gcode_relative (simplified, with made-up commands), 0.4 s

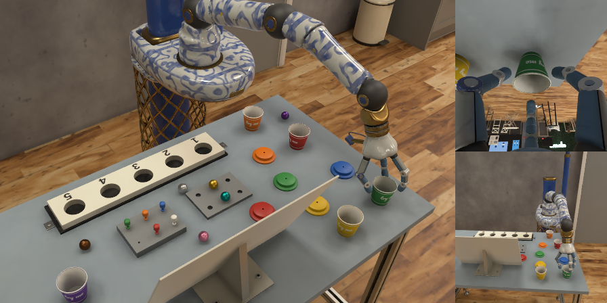R 800 98 66, 40 6 -91, 34 92 21, 75, tips 0 -44 147, 40 23 147, -40 23 147. Base. Camera 1256 -789 949, -59 46 -66, 59 81 4

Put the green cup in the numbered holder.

G91 G1 X0.4 Y-0.8 Z-20.9 A0.0 B0.0 C0.0 S53.2
M100 (thumb) 0.0 5.7 0.1
M100 (index) -4.7 -2.5 0.1
M100 (middle) 5.8 -2.5 0.1
